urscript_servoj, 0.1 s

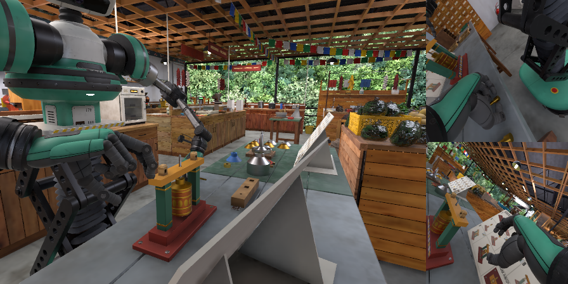R joints -6 51 1 107 110 -42 -64, 467 -240 198, 38 45 -81, 52 62 59, 50, tips 15 14 124, 23 79 125, 6 79 125, -10 40 66, -21 39 59. L joints 12 66 -49 106 95 -49 -79, 289 218 -4, 1 -1 -100, 4 100 -1, 12, tips 18 -28 106, 17 -66 108, 6 -44 74, -10 -40 66, -21 -39 60. Torso joints 355. Base. Camera 730 -495 336, -41 89 -19, 91 42 1
servoj([-0.1072, 0.8884, 0.0223, 1.8636, 1.9236, -0.7400, -1.1202]) # right
rq_move(122) # right
set_thumb([0.015, 0.014, 0.124]) # right
set_index([0.023, 0.079, 0.125]) # right
set_middle([0.006, 0.079, 0.125]) # right
set_ring([-0.010, 0.040, 0.066]) # right
set_little([-0.021, 0.039, 0.059]) # right
servoj([0.2094, 1.1594, -0.8521, 1.8546, 1.6621, -0.8491, -1.3806]) # left
rq_move(224) # left
set_thumb([0.018, -0.028, 0.106]) # left
set_index([0.017, -0.066, 0.108]) # left
set_middle([0.006, -0.044, 0.074]) # left
set_ring([-0.010, -0.040, 0.066]) # left
set_little([-0.021, -0.039, 0.060]) # left
set_torso([0.355])
set_base([0.000, 0.000, 0.0000])

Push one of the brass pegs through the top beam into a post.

rq_move(123) # right
set_little([-0.021, 0.040, 0.059]) # right
servoj([0.2095, 1.1590, -0.8519, 1.8537, 1.6624, -0.8492, -1.3814]) # left
rq_move(228) # left
set_thumb([0.018, -0.031, 0.106]) # left
set_index([0.018, -0.064, 0.108]) # left
set_middle([0.006, -0.044, 0.075]) # left
set_ring([-0.010, -0.041, 0.066]) # left
set_little([-0.021, -0.039, 0.059]) # left
set_base([0.000, 0.000, 0.0004])
